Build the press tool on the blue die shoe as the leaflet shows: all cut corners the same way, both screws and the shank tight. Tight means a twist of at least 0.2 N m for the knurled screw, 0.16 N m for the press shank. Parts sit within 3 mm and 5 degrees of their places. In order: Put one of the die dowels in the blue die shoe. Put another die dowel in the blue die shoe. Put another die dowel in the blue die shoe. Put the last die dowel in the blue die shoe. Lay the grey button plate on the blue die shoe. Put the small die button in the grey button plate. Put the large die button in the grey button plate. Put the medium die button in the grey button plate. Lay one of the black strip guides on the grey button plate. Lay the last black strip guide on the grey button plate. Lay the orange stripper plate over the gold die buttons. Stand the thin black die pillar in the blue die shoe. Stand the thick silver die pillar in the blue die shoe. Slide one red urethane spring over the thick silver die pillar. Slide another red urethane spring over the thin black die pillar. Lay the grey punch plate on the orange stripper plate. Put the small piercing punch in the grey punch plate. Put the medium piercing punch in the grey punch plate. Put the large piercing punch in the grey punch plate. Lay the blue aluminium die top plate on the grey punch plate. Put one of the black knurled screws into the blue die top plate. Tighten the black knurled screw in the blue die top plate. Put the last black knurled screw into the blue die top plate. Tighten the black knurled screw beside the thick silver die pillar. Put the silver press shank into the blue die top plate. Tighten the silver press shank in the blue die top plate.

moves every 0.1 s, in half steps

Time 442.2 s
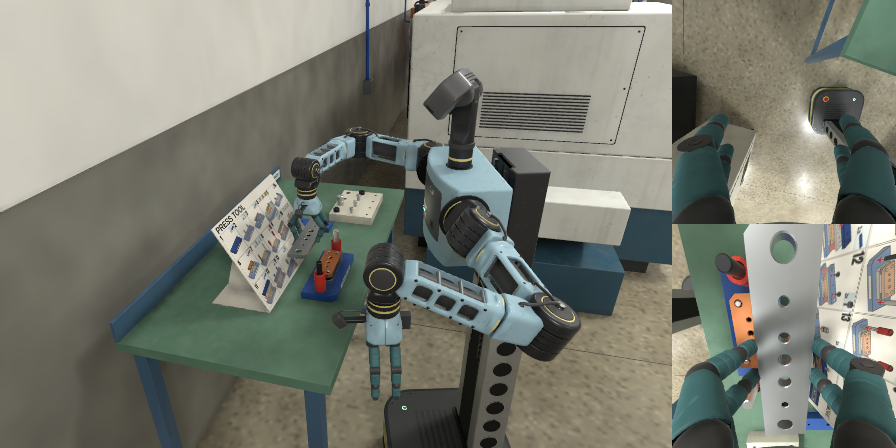C528 R476682570499600500403499525051t518467631i519534631m481535631r481467631e517628635 L518666415500600500498500600112t519566631i519434631m481434631r481566631e589640410

R600506479e513498517
R582504483e508502511
R552498488e504502505
R526496495e501498502
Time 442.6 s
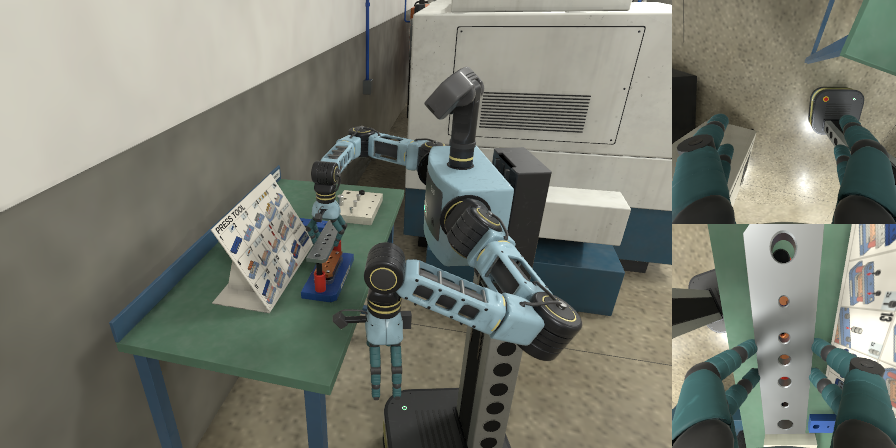C528 R489684567499600500403499525051t518467631i519534631m481535631r481467631e519629638 L518666415500600500498500600112t519566631i519434631m481434631r481566631e589640410

Re500498500
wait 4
R504490502
R502490503
hold
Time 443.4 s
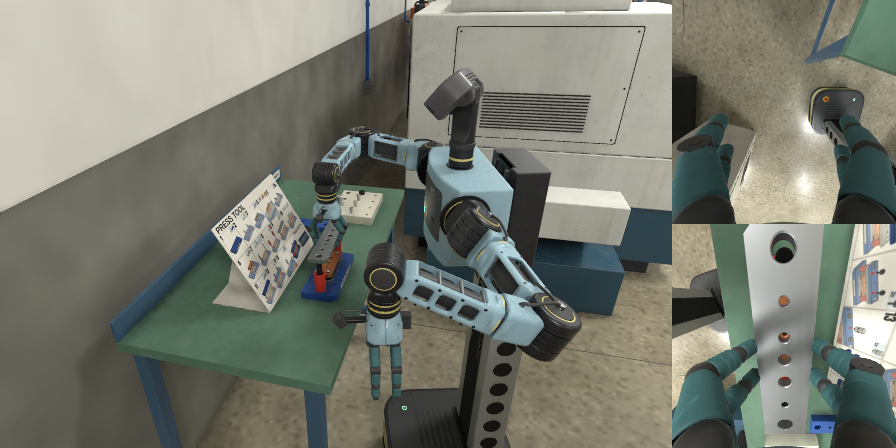C528 R489684567500600500403500525051t518467631i519534631m481535631r481467631e519629638 L518666415500600500498500600112t519566631i519434631m481434631r481566631e589640410

R502492503
hold
hold
R504492502502498499500
R506496501
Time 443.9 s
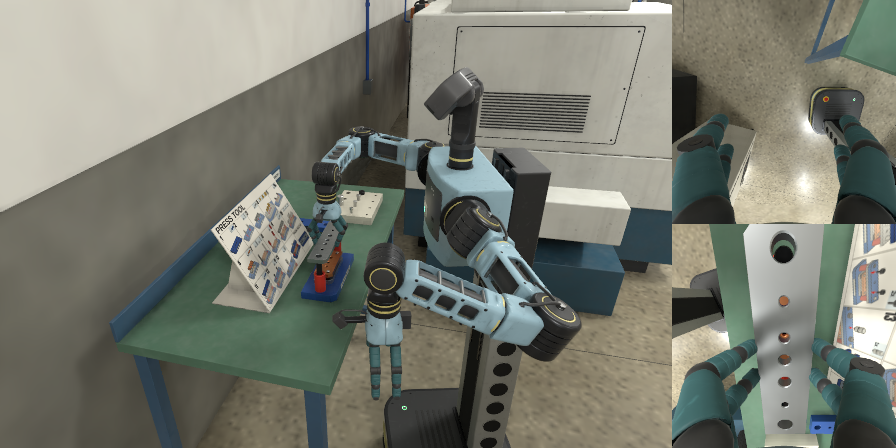C528 R489684567500600500403500525051t518467631i519534631m481535631r481467631e519629638 L518666415500600500498500600112t519566631i519434631m481434631r481566631e589640410

R504500499
R504504499
R503506500
R504506502
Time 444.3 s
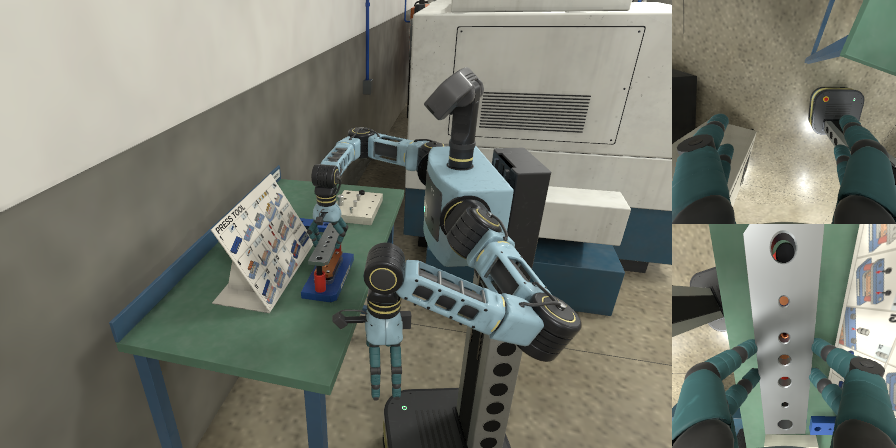C528 R489686567501600501403500524051t518467631i519534631m481535631r481467631e519630638 L518666415500600500498500600112t519566631i519434631m481434631r481566631e589640410

R504502502
Rt501522495i499464488m499464488r499534489
hold
hold
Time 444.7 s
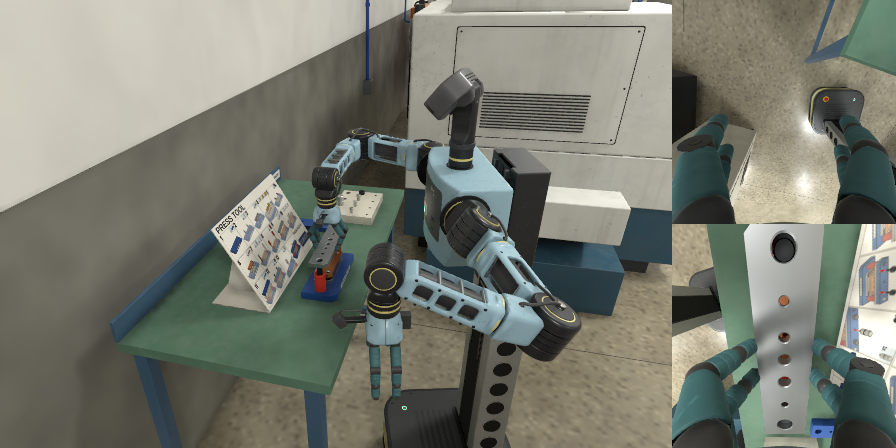C528 R489688567501600501403500524051t519467631i519534631m481534631r481467631e519630638 L518666415500600500498500600112t519566631i519434631m481434631r481566631e589640410

R503508500
R503524500
R503538500
R503538500
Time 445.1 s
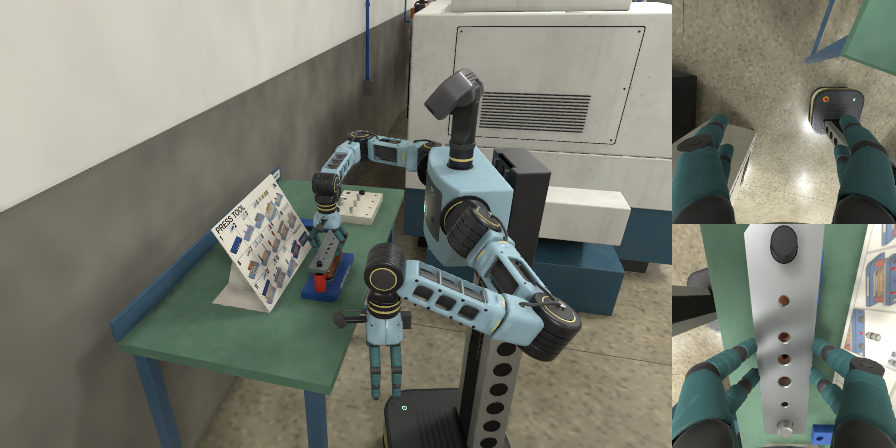C528 R489692567501600501403500524051t519467631i519534631m481534631r481467631e519632637 L518666415500600500498500600112t519566631i519434631m481434631r481566631e589640410

R503524500
hold
hold
hold
hold
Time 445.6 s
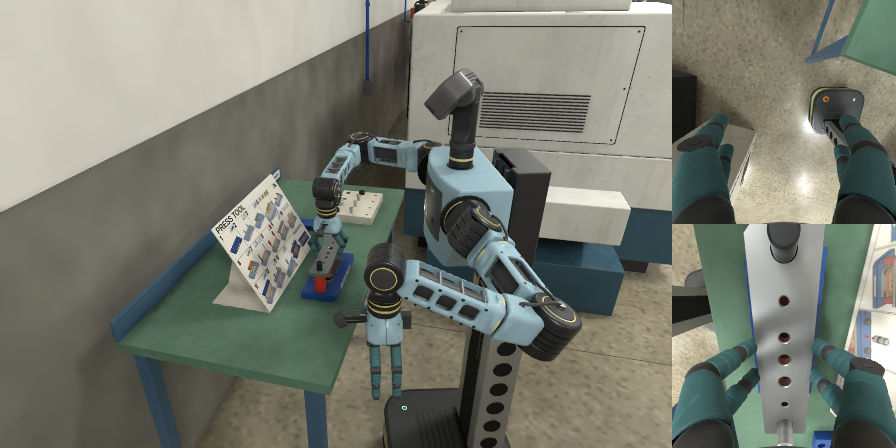C528 R489696567500600500403500524051t519467631i519534631m481534631r481467631e519634637 L518666415500600500498500600112t519566631i519434631m481434631r481566631e589640410

R503500500t500516497i499473493m499473493r499526493
Rt500506500i500490499m500490499r500509499
R504498502t500499500i500501500m500501500r500499500
R502492503t500497500i500503500m500503500r500497500
R504464505t500495500i500504500m500505500r500495500
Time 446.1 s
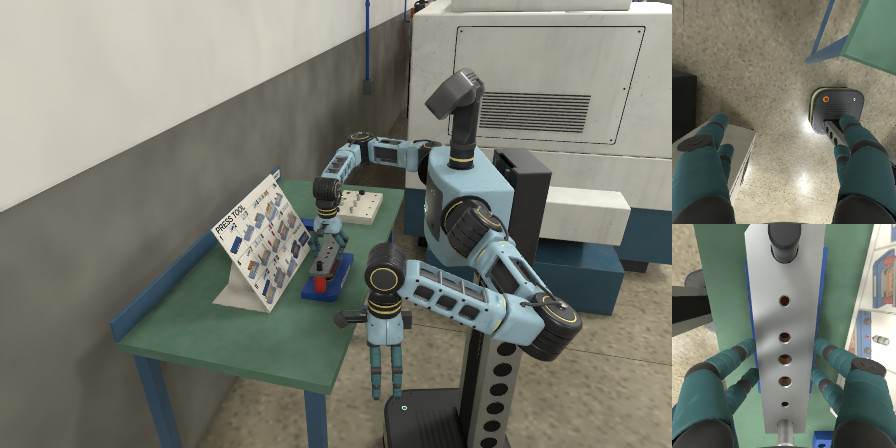C528 R489696567500600500403500524056t519465631i519537631m481537631r481465631e519634637 L518666415500600500498500600112t519566631i519434631m481434631r481566631e589640410

R505434514500504500500t500491500i500508500m500508500r500491500
R514426547500514500500t500493500i500506500m500506500
R521436584500524500500i500504500m500503500r500495500
R529456617500534500500t500499500i500501500r500499500e586482583
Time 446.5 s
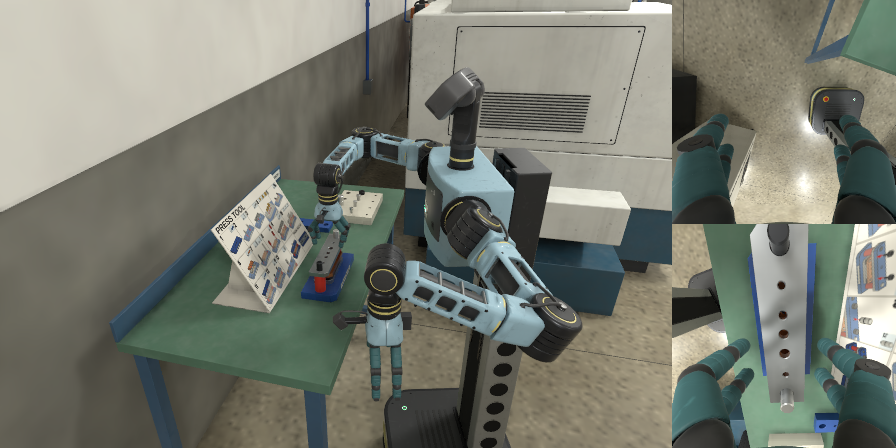C528 R490687571500600500404500528069t519457631i519543631m481543631r481457631e523630643 L518666414500600500498500600112t519566631i519434631m481434631r481566631e589640410

R532468631500538500500 Le497498500
R535480635502540499500
R535488635502540499500
R533496633502540499500
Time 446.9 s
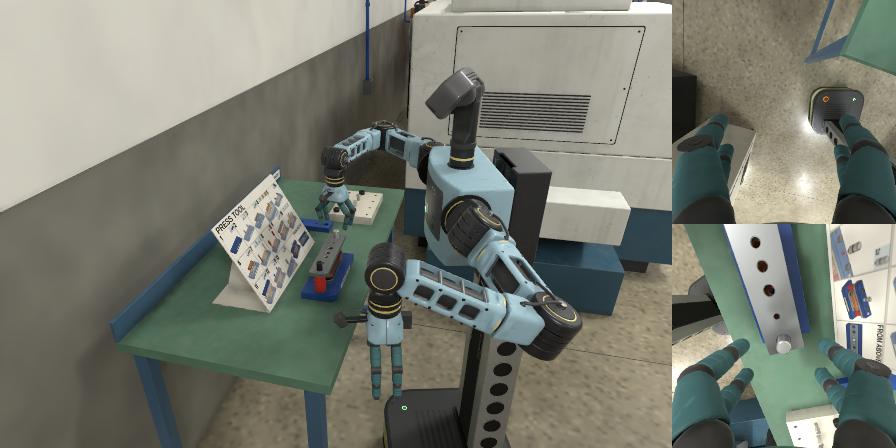C528 R496681594499600500413500550070t519457631i519543631m481543631r481457631e541629656 L519666415500600500498500600112t519566631i519434631m481434631r481566631e589640410

R533508633502540499500
R535518635502540499500
R535524635502540499500
R535526635502540499500
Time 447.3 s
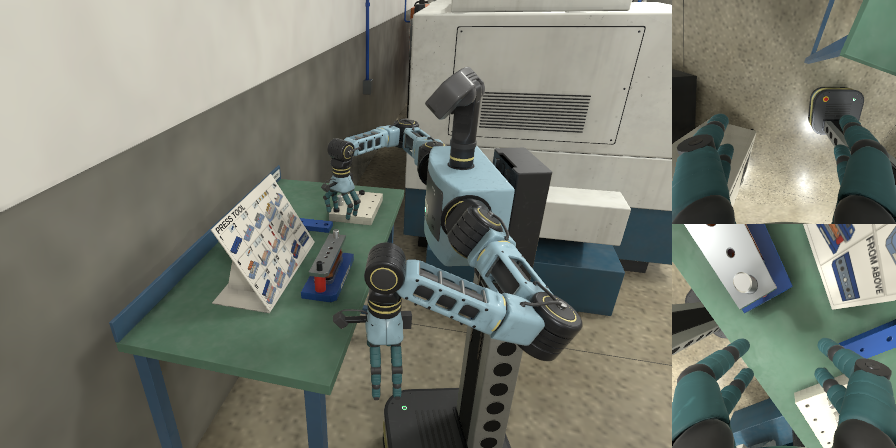C528 R500683613499600500425500566070t519457631i519543631m481543631r481457631e562631663 L518666415500600500498500600112t519566631i519434631m481434631r481566631e589640410

R535528635502540499500e602506508
R533528633502540499500e591510501 Le497502500
R533528633502540499500
R535526632502540499500
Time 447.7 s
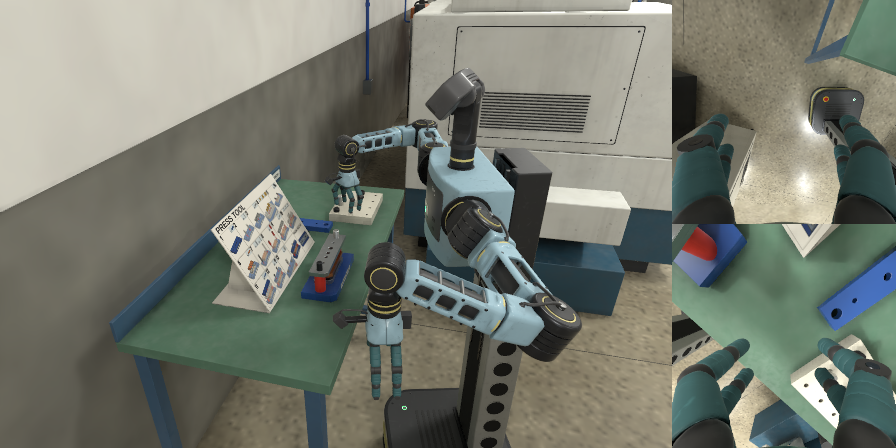C528 R506688638500600499444500583070t519457631i519543631m481543631r481457631e579632663 L518666415500600500498500600112t519566631i519434631m481434631r481566631e589641410

R535528632502540499500
R535530632502540499500
R534536627502538499500e537504492 Le500498500
R528544607503532500500
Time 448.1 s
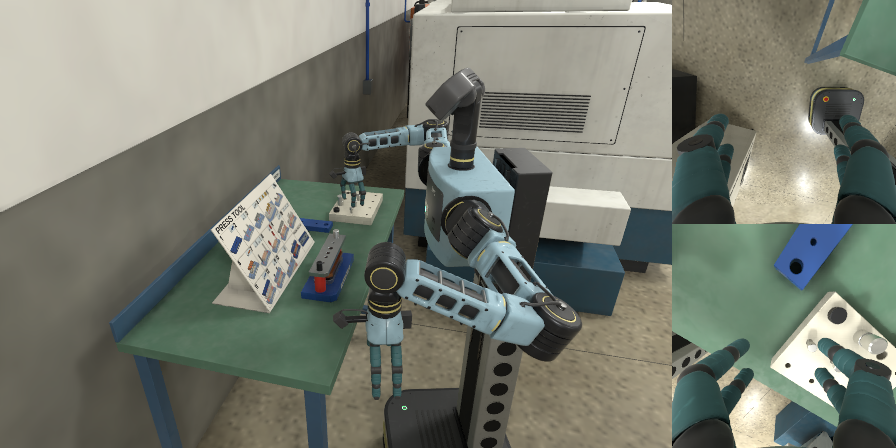C528 R512693660500600499465501594070t519457631i519543631m481543631r481457631e587632662 L519666415500600500498500600112t519566631i519434631m481434631r481566631e589640410

R522550579503522500500
R514538545503514500500
hold
R502506506
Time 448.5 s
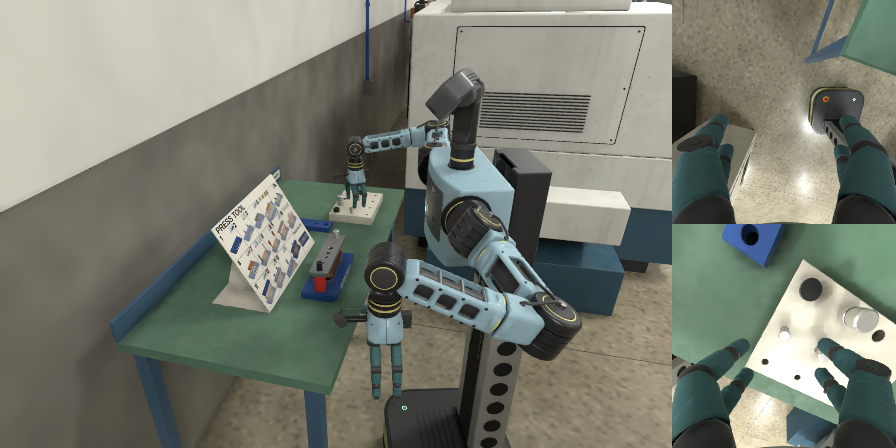C528 R514699670500600499475501597070t519457631i519543631m481543631r481457631e589632662 L518666415500600500498500600112t519566631i519434631m481434631r481566631e589640410

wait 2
R503500500
hold
Rt500506500i500495500m500495500r500505500
R502500499t500512500i500489500m500489500r500512500
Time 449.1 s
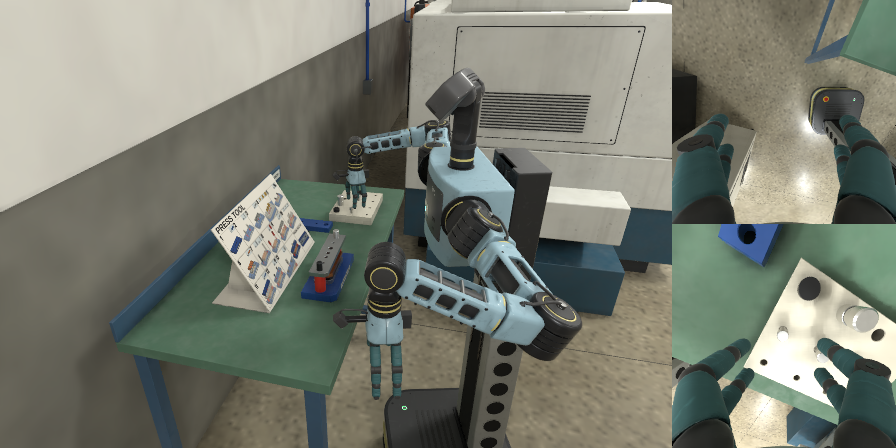C528 R514700670500600500475500597065t519460631i519541631m481541631r481459631e589632662 L518666415500600500498500600112t519566631i519434631m481434631r481566631e589640410

R502502499t500512500i500489500m500489500
Rt500512500i500488500m500488500r500512500
R502502499t500511500i500488500m500488500r500512500
Rt500504500i500494499m500494499r500506499
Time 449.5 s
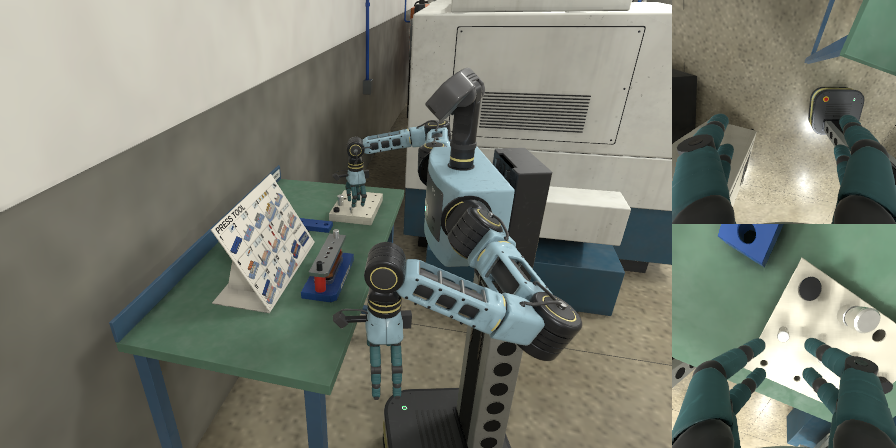C528 R514700670500600500475500597036t519475631i519527632m481527632r481473631e589632662 L518666415500600500498500600112t519566631i519434631m481434631r481566631e589640410

Rt500512496i500480494m500481494r500520494
Rt500504499i500493498m500493498r500507498
Rt500512497i500482495m500482495r500518495
Rt500497502i500505502m500505502r500494502
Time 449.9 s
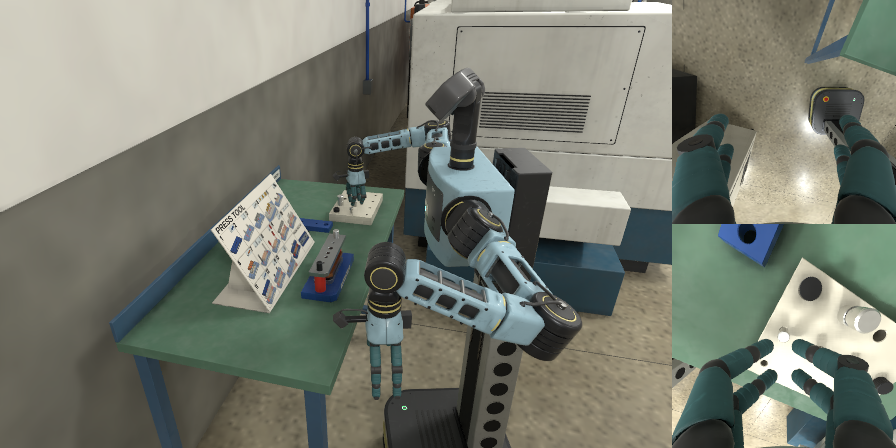C528 R514700670500600500475500597018t519482629i519516628m481516628r481485628e589632662 L518666415500600500498500600112t519566631i519434631m481434631r481566631e589640410

Rm500507503r500493503
R500500500
Rt500497501
hold
hold
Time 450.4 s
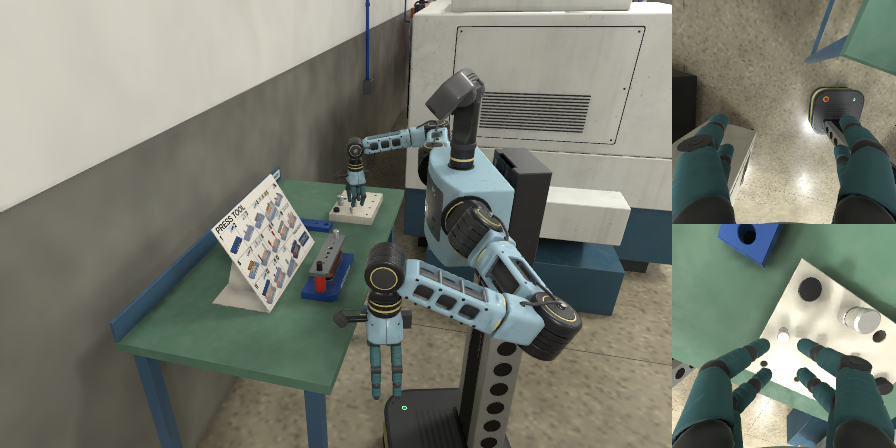C528 R514700670500600500475500597028t519478631i519522630m481522631r481478631e589632662 L518666415500600500498500600112t519566631i519434631m481434631r481566631e589640410

R502516499t500501500m500499500r500501500
R502532499t500505499i500494499m500492498r500508498
R502538499t500503500i500498501m500497500r500502500
R502530499t500506498i500491498m500490497r500509497
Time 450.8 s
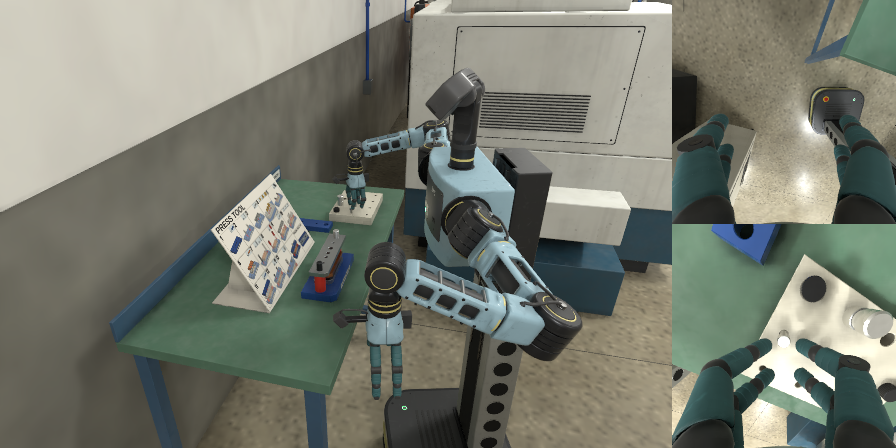C528 R514704670501600500475500597022t519481631i519519630m481518630r481482630e588632662 L519666415500600500498500600112t519566631i519434631m481434631r481566631e589640410

R503516500t500500501i500501501m500501501r500498501
R503508500
Ri500503501
Rt500499500
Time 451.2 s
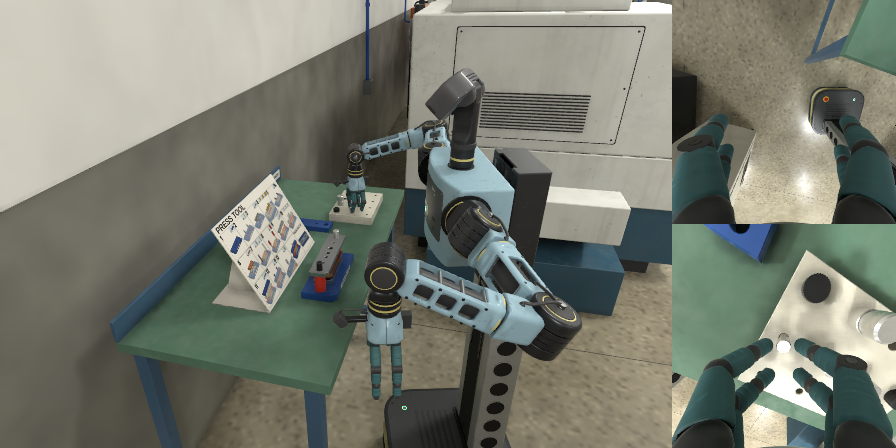C528 R514707670500600500475500597022t519481632i519519631m481519631r481481631e587632662 L519666415500600500498500600112t519566631i519434631m481434631r481566631e589640410

Rr500499500
Rm500501500
Rt500506500i500495500m500494500r500506500
Rt500505500m500494500r500505500
Rt500505500i500495500r500505500
Rt500505500i500495500m500495500r500505500
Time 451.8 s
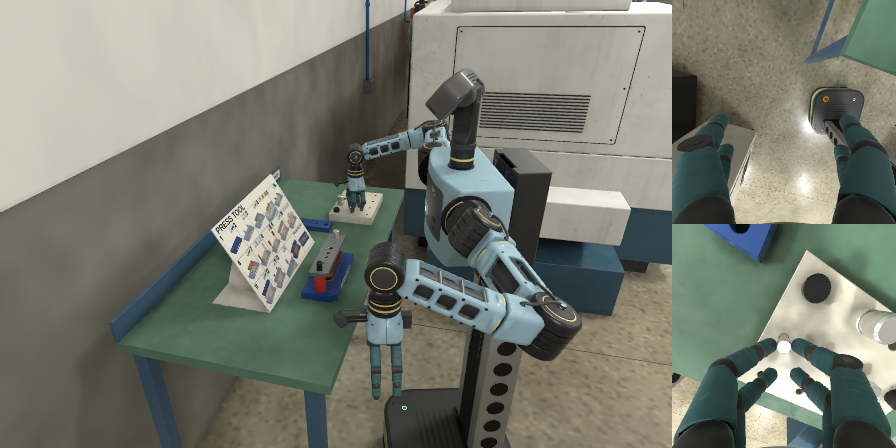C528 R514707670500600500475500597013t519485631i519515631m481514631r481485631e587632662 L518666415500600500498500600112t519566631i519434631m481434631r481566631e589640410

Rt500502500i500498500r500505500
Rt500505498i500493497m500493497r500507497
Rt500509496i500485494m500487494r500512494
Rt500512494i500480491m500483491r500515492
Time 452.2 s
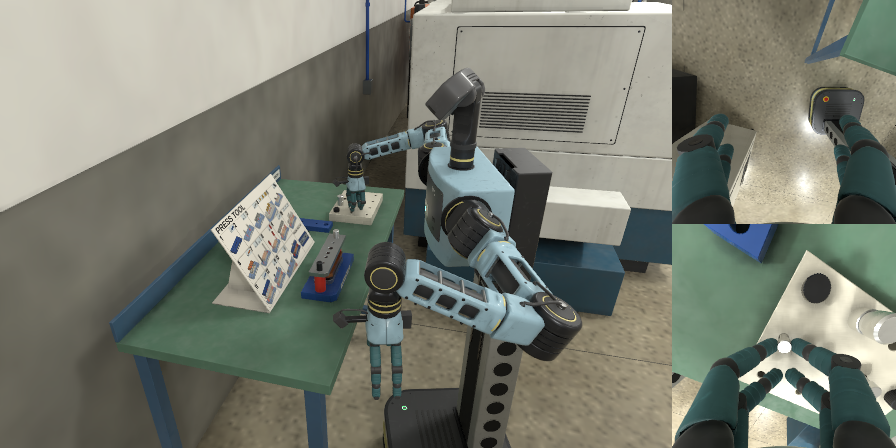C528 R514707670500600500475500597010t519487631i519514631m481507629r481492629e587632662 L518666415500600500498500600112t519566631i519434631m481434631r481566631e589640410

R502490499i500481491m500487493
R502478499t500513495i500480491m500487494r500513494
R502458499
R500440500e509504496
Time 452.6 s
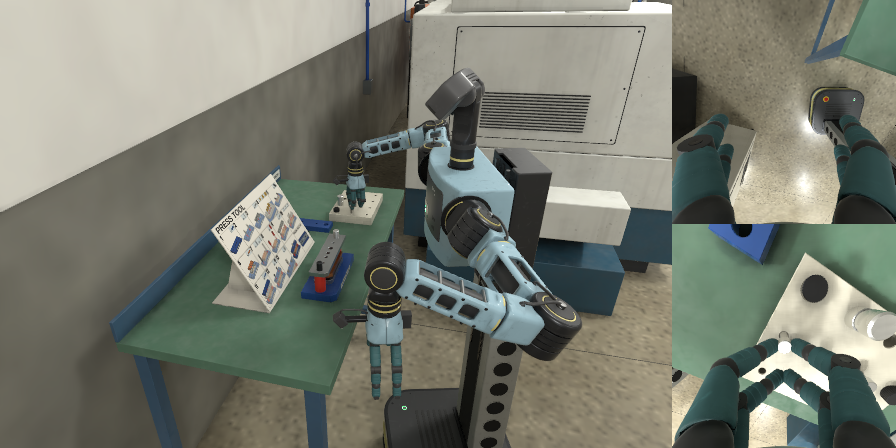C528 R514704670500600500475500597009t519488631i519513631m481505629r481494628e588632662 L518666415500600500498500600112t519566631i519434631m481434631r481566631e589640410

R502440499
R500458500
R503482500
hold
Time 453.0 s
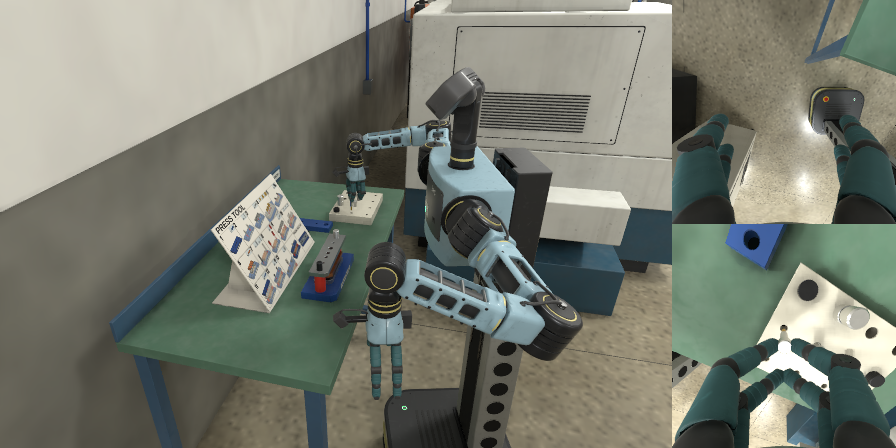C528 R514696670500600500475500597009t519488631i519513631m481505629r481494629e589632662 L519666415500600500498500600112t519566631i519434631m481434631r481566631e589640410

hold
R497480477
R491460449
R483448415
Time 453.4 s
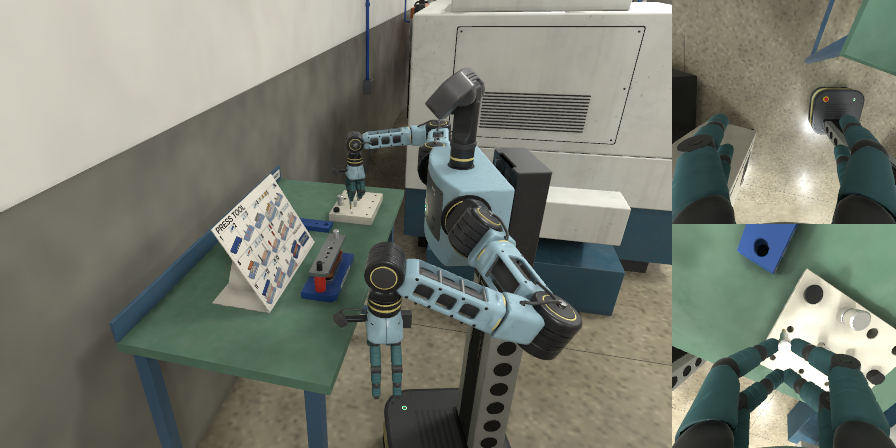C528 R513692665500600500475500597009t519488631i519513631m481505629r481494629e589632662 L518666415500600500498500600112t519566631i519434631m481434631r481566631e589640410

R480450392
R477454377500498500500
R476456373
R475456371
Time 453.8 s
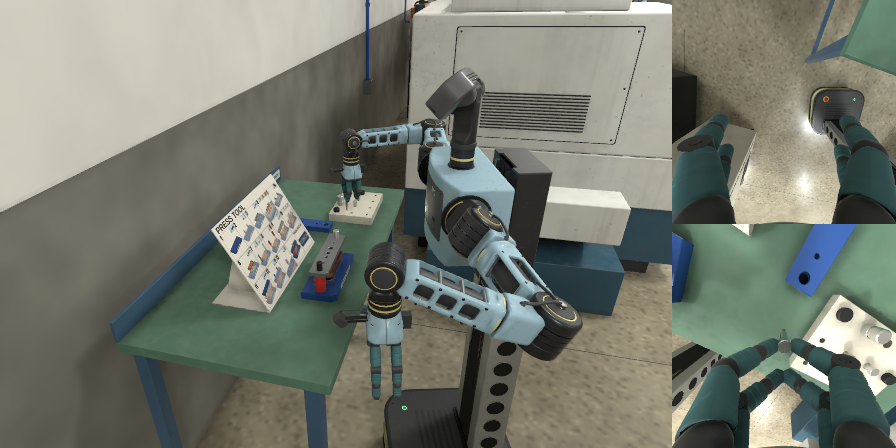C528 R509684645500600501474499597009t519488631i519513631m481505629r481494629e584631663 L518666415500600500498500600112t519566631i519434631m481434631r481566631e589640410

R476458370500500500500
R476458370
R476458370
R476456370
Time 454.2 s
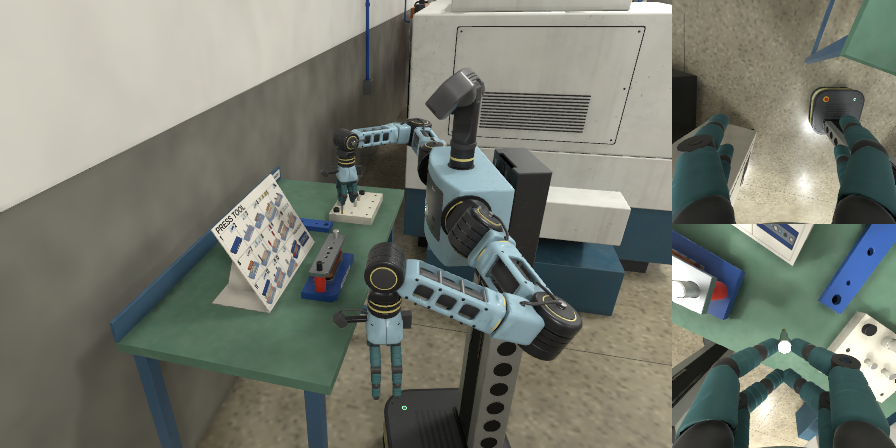C528 R504677624500600502474498597009t519488631i519513631m481505629r481494629e571630664 L518666415500600500498500600112t519566631i519434631m481434631r481566631e589640410

R476456370
R476458370498498501500e381480473 Le500502500
R476460370
R476472370
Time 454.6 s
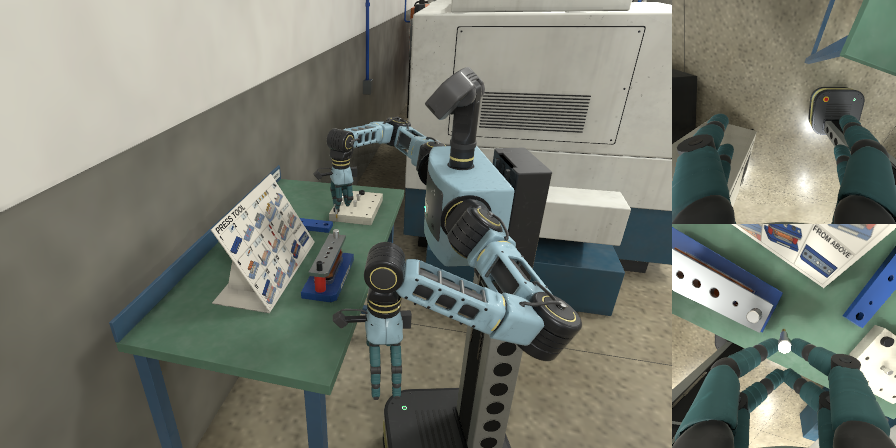C528 R500670602500600502474498596009t519488631i519513631m481505629r481494629e551628660 L518666415500600500498500600112t519566631i519434631m481434631r481566631e589640410

R477484367
R477502364
R475514365e389484416
R477526367
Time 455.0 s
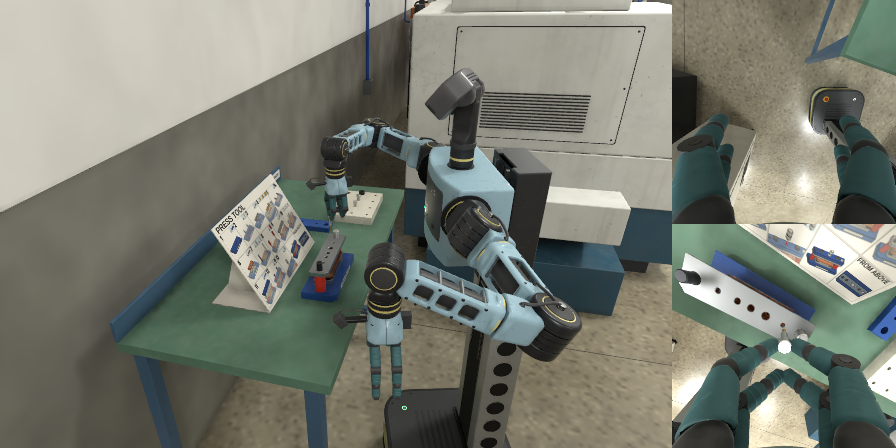C528 R495671580500600502474498596009t519488631i519513631m481505629r481494629e531625649 L518666415500600500498500600112t519566631i519434631m481434631r481566631e589640410

R477534371498498501500
R483544395
R488550421
R494540456
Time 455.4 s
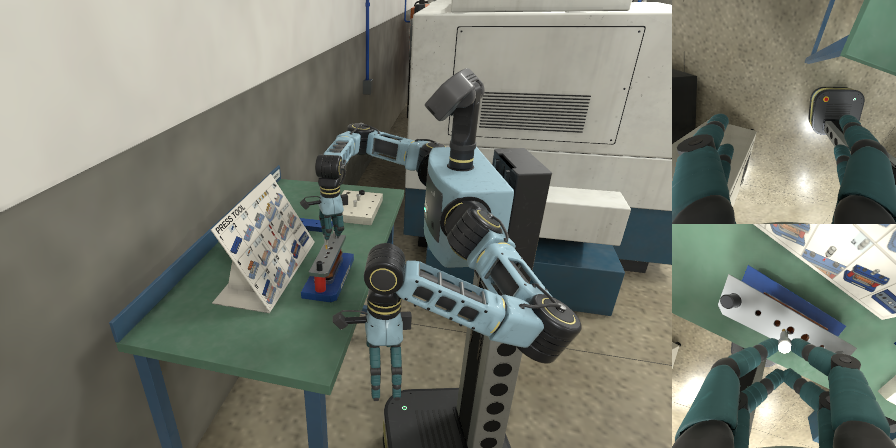C528 R492678563500600503473497596009t519488631i519513631m481505629r481494629e517625635 L518666414500600500498500600112t519566631i519434631m481434631r481566631e589641410

hold
hold
hold
Rt500512495i500479490
hold
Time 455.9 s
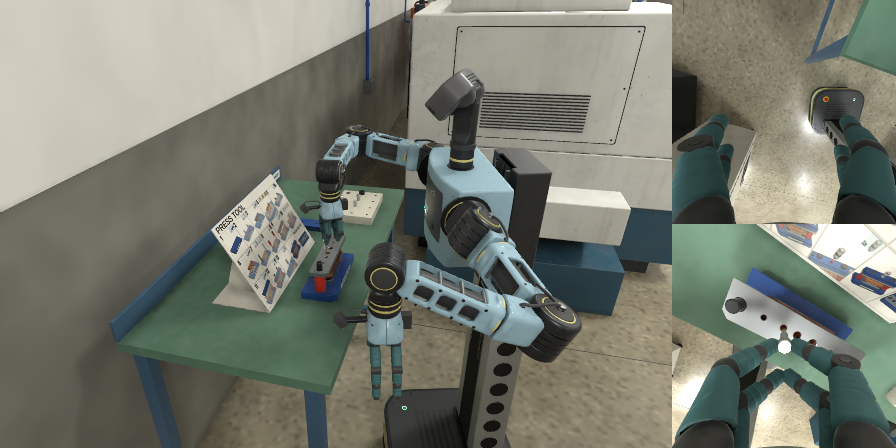C528 R492680561500600502473498596009t519488631i519513631m481505629r481494629e516626633 L518666415500600500498500600112t519566631i519434631m481434631r481566631e589641410

hold
hold
R501500504
hold
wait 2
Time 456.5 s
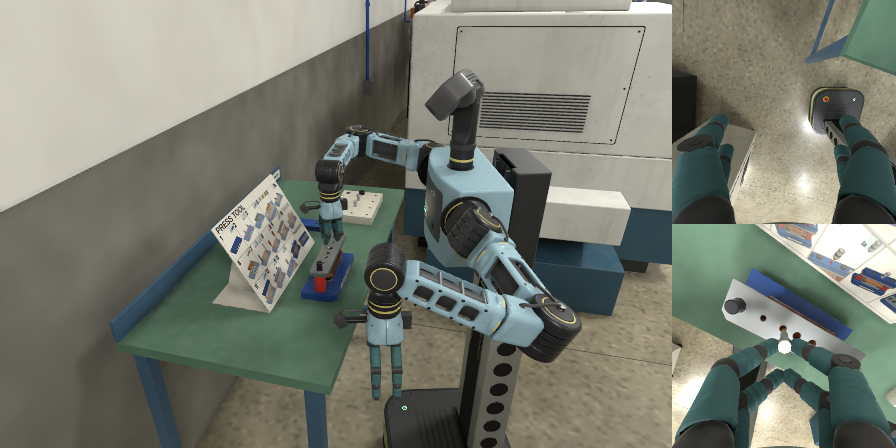C528 R492680562500600502473498596009t519488631i519513631m481505629r481494629e516627633 L518666415500600500498500600112t519566631i519434631m481434631r481566631e589641410

R501504502
R501510502
R501516502
R504520502
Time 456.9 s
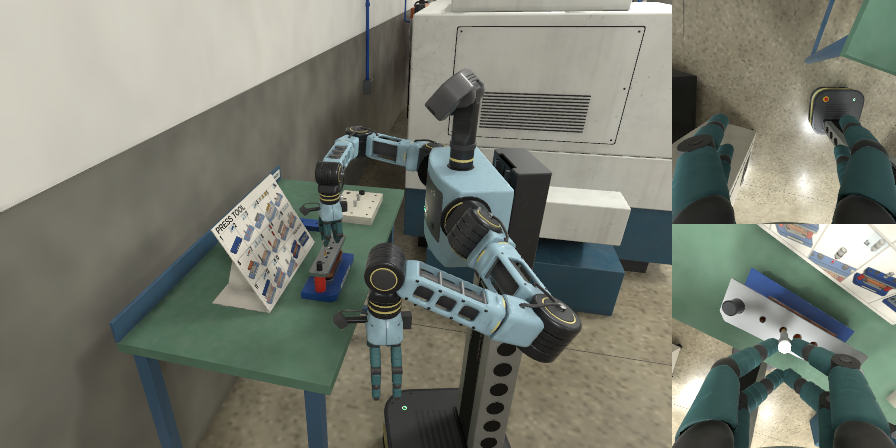C528 R491682561500600502473498596009t519488631i519513631m481505629r481494629e516627633 L518666415500600500498500600112t519566631i519434631m481434631r481566631e589641410

R504530502
R504538502
R501550502
R501554502
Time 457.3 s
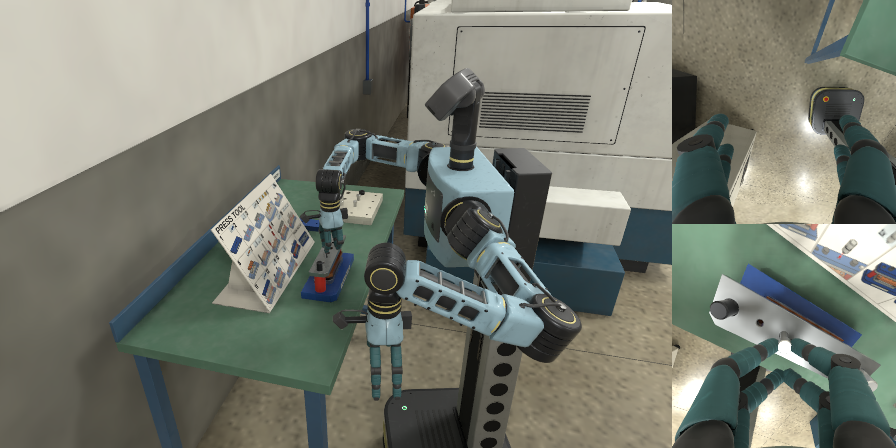C528 R492689561500600502473498596009t519488631i519513631m481505629r481494629e516630633 L518666415500600500498500600112t519566631i519434631m481434631r481566631e589641410

R501542502
R502522503501500502500
hold
hold
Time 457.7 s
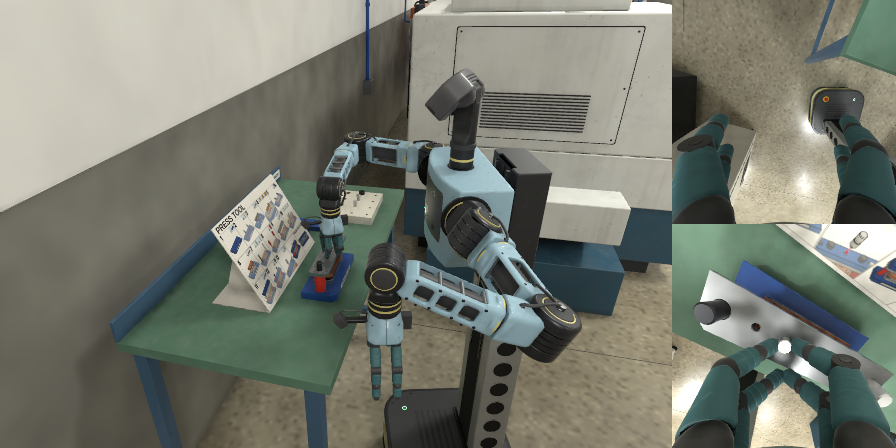C528 R492693561499600503473497596009t519488631i519513631m481505629r481494629e516632633 L518666415500600500498500600112t519566631i519434631m481434631r481566631e589641410

R501500502
hold
Rt500506498i500489496m500494497r500506497
R501498502t501500500i500499500m500501500r500501500
Rt500498500i500502500m500502500r500498500
R501496502t500496500i500504500m500504500r500496500
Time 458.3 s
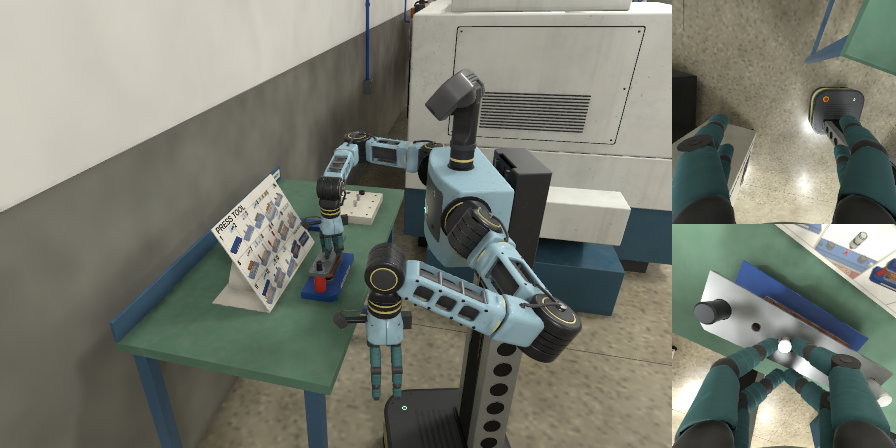C528 R492693561499600503473497596011t519487631i519515631m481506629r481493629e515632633 L518666415500600500498500600112t519566631i519434631m481434631r481566631e589641410

R503482510t499490500i500510500m500512501r500488501
R507456525t499489500i500510500m500514502r500487502
R513440553t500493500i500506500m500512502r500488502
R521438587499500498500m500508501
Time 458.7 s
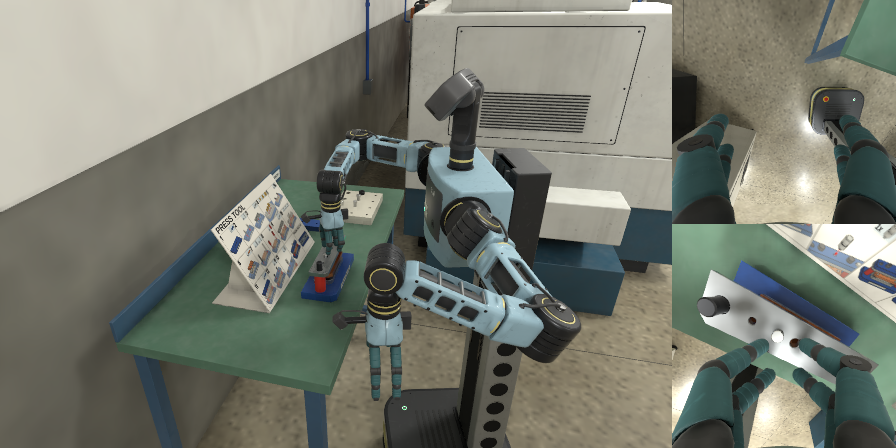C528 R492687565499600502473497596031t518476631i519524631m481519631r481481631e518630636 L518666415500600500498500600112t519566631i519434631m481434631r481566631e589641410

R526452616
R529470634r500498500e601492596
R531484640
R532494641502502499500r500499500
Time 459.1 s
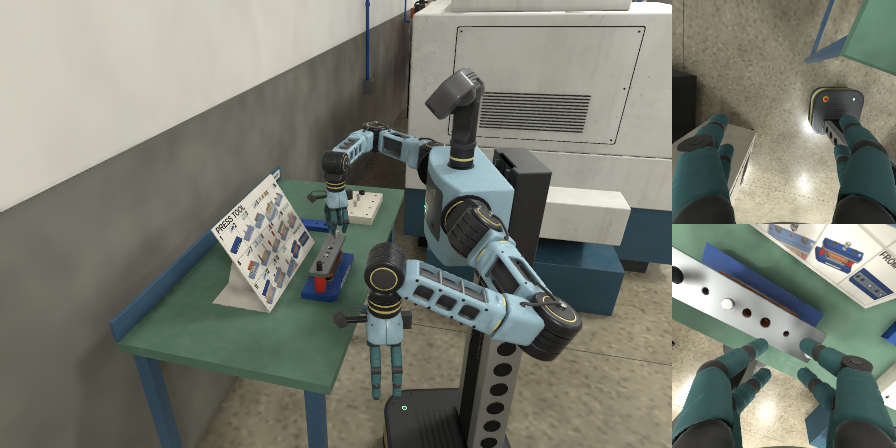C528 R496681585499600501473499596032t519476631i519524631m481523631r481477631e533628651 L518666415500600500498500600112t519566631i519434631m481434631r481566631e589640410

R532500641
R532504641
R532510641
R532516641e629514530
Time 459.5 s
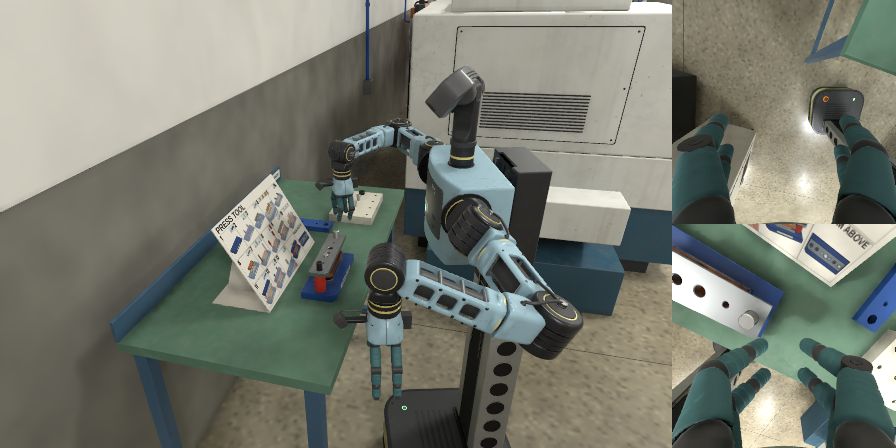C528 R501681608499600501474499596032t519476631i519524631m481523631r481477631e556629661 L518666415500600500498500600112t519566631i519434631m481434631r481566631e589640410

R532522641500502500500e623514519
R531524640e614514508
R531524640e604508501
R532524641502500499500e589508495 Le500502500
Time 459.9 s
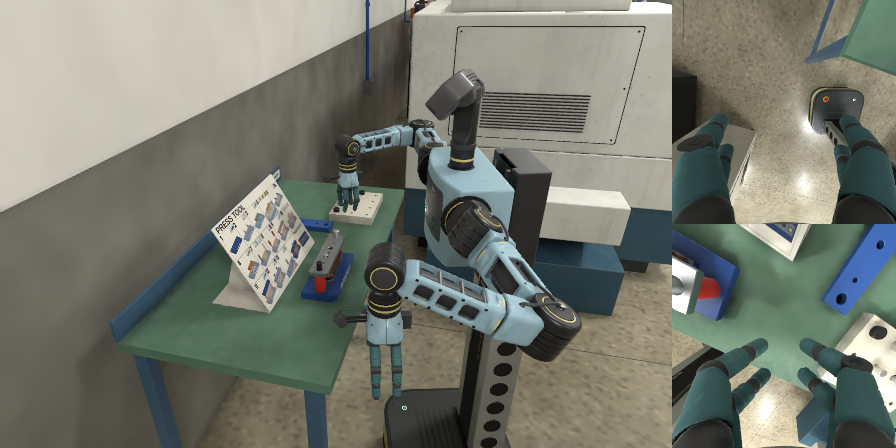C528 R506684628499600500474499597032t519476631i519524631m481523631r481477631e576632664 L518666415500600500498500600112t519566631i519434631m481434631r481566631e589641410

R532524641e578506491
R531522640e561502491
R531524640502502499500e553502490
R532524641e541502491
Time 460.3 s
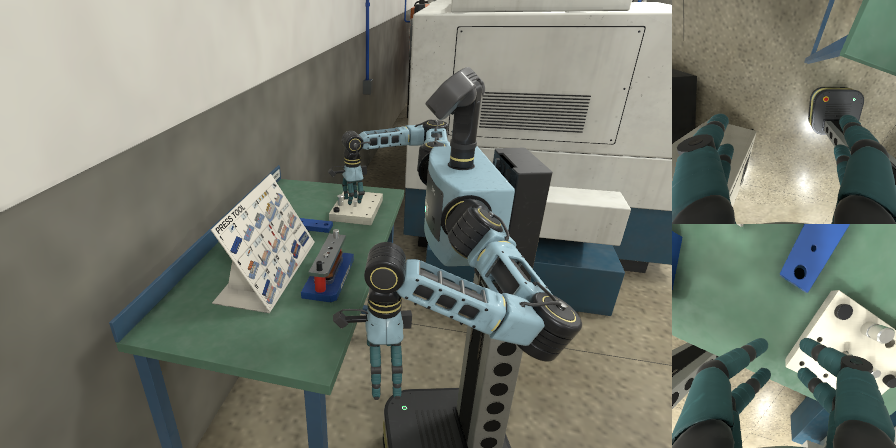C528 R511689654500600500474500597032t519476631i519524631m481523631r481477631e587632662 L519666415500600500498500600112t519566631i519434631m481434631r481566631e589641410

R533526639e530504493
R533528639
R529544624500500500500
R524570600
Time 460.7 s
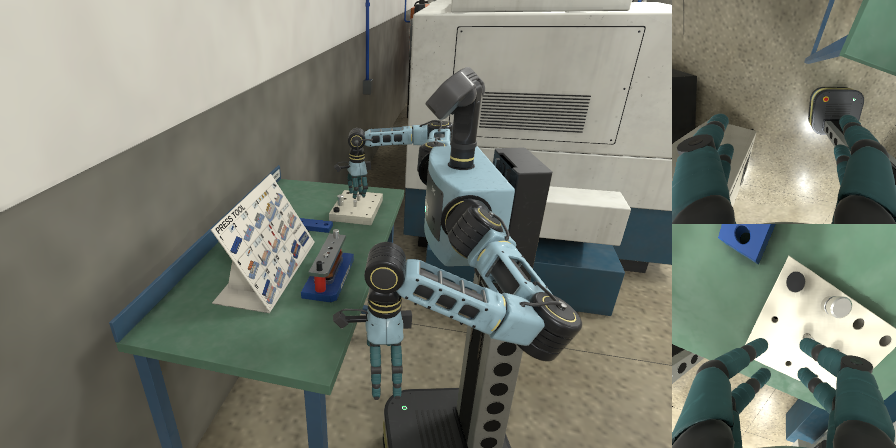C528 R516694676500600500475500597032t519476631i519524631m481523631r481477631e591633661 L519666415500600500498500600112t519566631i519434631m481434631r481566631e589640410

R515580566
R509570536
R505546514
R502524503
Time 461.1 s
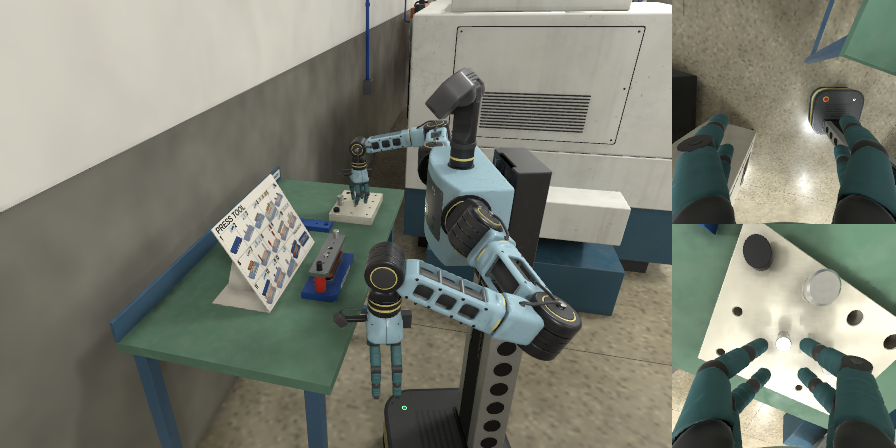C528 R518706685500600499475501597032t519476631i519524631m481523631r481477631e589632662 L518666415500600500498500600112t519566631i519434631m481434631r481566631e589640410

hold
hold
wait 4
R503498498
hold
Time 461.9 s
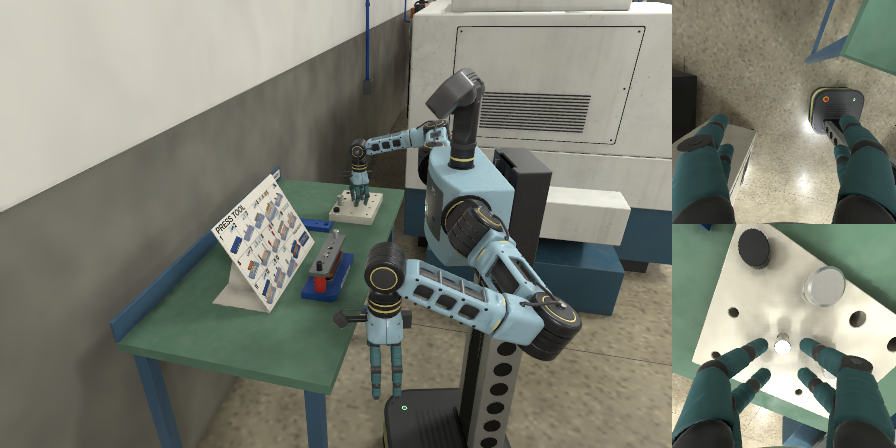C528 R518707685500600500475500597032t519476631i519524631m481523631r481477631e588632662 L518666415500600500498500600112t519566631i519434631m481434631r481566631e589640410

hold
R502500499
hold
hold
Rt500512500i500487500m500488500r500512500
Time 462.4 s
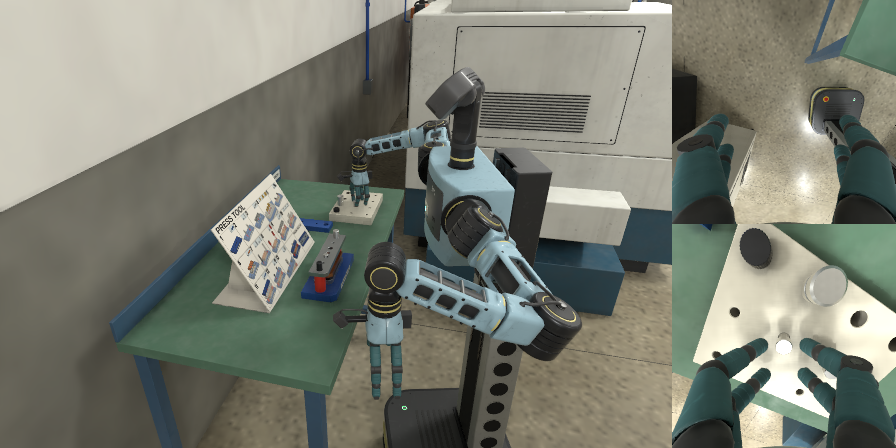C528 R518707685500600500475500597031t519476631i519524631m481523631r481477631e589632662 L518666415500600500498500600112t519566631i519434631m481434631r481566631e589640410

hold
Rt500505499i500496499m500496499r500503499
Rt500505498i500492497m500492497r500508497
Rt500509496i500485493m500487494r500513494
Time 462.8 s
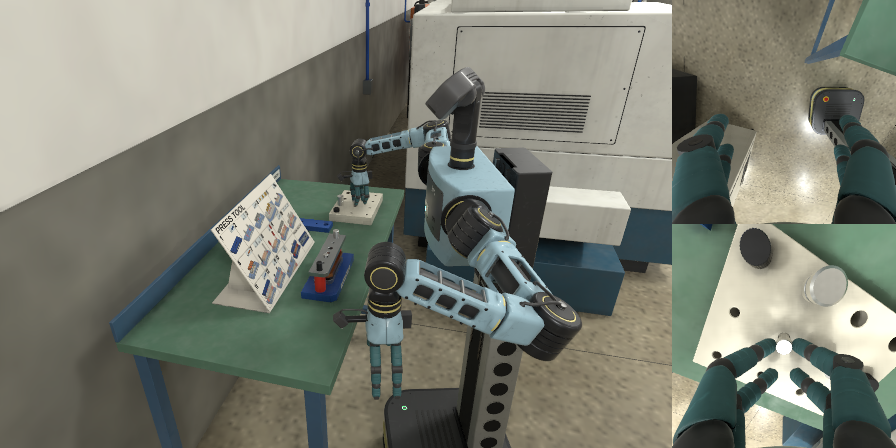C528 R518707685500600500475500597013t519485631i519515631m481512630r481487630e589632662 L518666415500600500498500600112t519566631i519434631m481434631r481566631e589640410

Rt500513495i500479491m500481492r500519492
R502490499i500481492
R502476499r500510496
R502456499e510504497
